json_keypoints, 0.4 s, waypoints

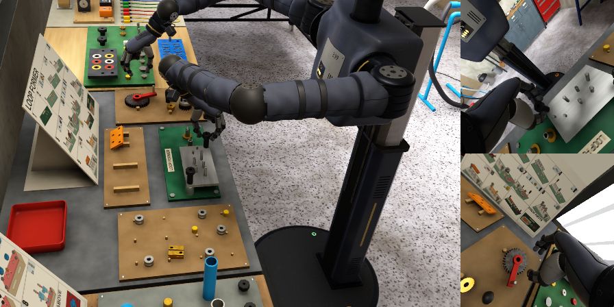R 620 -367 112, 0 0 -100, 99 16 0, 42, tips 15 18 124, 24 75 125, 6 75 125, -10 40 66, -21 39 60. L 449 -19 83, 0 0 -100, 96 -26 0, 23, tips 15 -27 124, 25 -65 125, 6 -66 125, -10 -43 56, -22 -42 51. Base. Camera 685 1109 890, -21 -77 -60, -97 21 8
{"right": {"points": [619.7, -367.5, 232.5, 589.7, -372.2, 112.3, 650.7, -362.5, 112.6], "thumb": [15.1, 18.4, 124.0], "index": [23.7, 74.9, 125.0], "middle": [6.1, 75.3, 124.8], "ring": [-9.9, 40.3, 66.1], "little": [-21.4, 39.0, 60.0]}, "left": {"points": [448.9, -19.2, 203.4, 470.1, -24.6, 83.5, 428.4, -13.2, 83.4], "thumb": [14.7, -27.1, 124.1], "index": [24.7, -65.0, 124.9], "middle": [5.9, -65.6, 125.2], "ring": [-10.5, -43.3, 55.8], "little": [-22.0, -41.6, 50.9]}, "base": [0.0, 0.0, 0.000]}

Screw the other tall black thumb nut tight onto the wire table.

{"right": {"points": [619.7, -367.2, 231.9, 589.8, -371.9, 111.7, 650.4, -362.3, 112.0], "index": [23.7, 75.1, 125.0], "middle": [6.0, 75.5, 124.8], "ring": [-10.0, 40.6, 65.4], "little": [-21.2, 39.0, 60.1]}, "left": {"points": [448.6, -18.8, 203.1, 468.7, -3.9, 83.2, 428.5, -32.7, 83.1], "thumb": [15.3, -24.0, 124.1], "index": [23.7, -68.8, 125.1], "middle": [5.9, -68.8, 125.3], "ring": [-10.4, -40.5, 62.1], "little": [-21.5, -40.0, 55.5]}}
